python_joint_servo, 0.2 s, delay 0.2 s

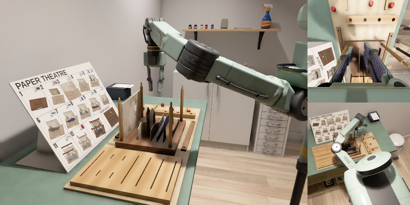R joints -33 111 77 89 69 103 30, 721 -132 985, -1 0 -100, -100 1 1, 28. Torso joints 590. Base. Camera 466 799 1229, 26 -92 -31, -96 -27 0
arm.servo_j([-0.580, 1.929, 1.345, 1.557, 1.196, 1.798, 0.519])
arm.gripper.move(0.028)
torso.move(0.590)
base.move(0.000, 0.000, 0.000)

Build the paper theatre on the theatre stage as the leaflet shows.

arm.servo_j([-0.424, 1.842, 1.480, 1.315, 1.328, 1.727, 0.657])
